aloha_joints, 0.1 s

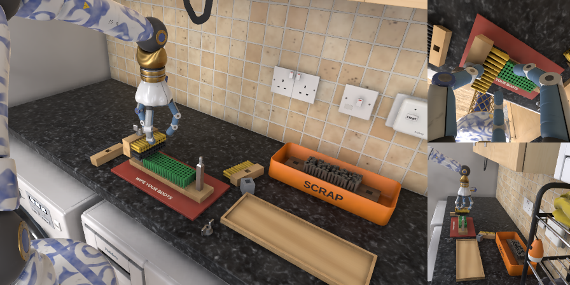R joints -57 38 -53 92 33 66 88, 520 178 125, 1 0 -100, -2 -100 0, 56, tips 0 -36 147, 31 18 147, -31 18 147. Torso joints 572. Base. Camera 25 -342 526, 71 48 -51, 59 -81 6
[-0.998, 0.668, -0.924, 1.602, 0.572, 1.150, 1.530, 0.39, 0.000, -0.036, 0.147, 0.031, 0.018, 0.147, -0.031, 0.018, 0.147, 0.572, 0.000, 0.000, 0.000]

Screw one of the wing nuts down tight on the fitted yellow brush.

[-1.002, 0.659, -0.926, 1.616, 0.564, 1.149, 1.518, 0.28, 0.000, -0.024, 0.143, 0.030, 0.017, 0.147, -0.031, 0.017, 0.147, 0.572, 0.000, 0.000, 0.000]
